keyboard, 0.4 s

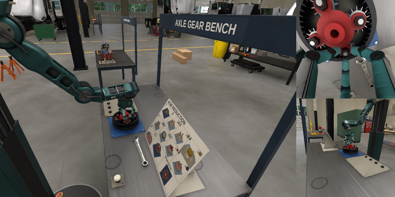R -132 609 839, 3 100 2, 82 -1 -57, 28, tips 0 -22 153, 19 11 153, -19 11 153. Base. Camera 708, 1 49 87, 100 -2 0

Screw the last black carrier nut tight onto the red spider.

> d1 w1 k1 q46 l1 x1
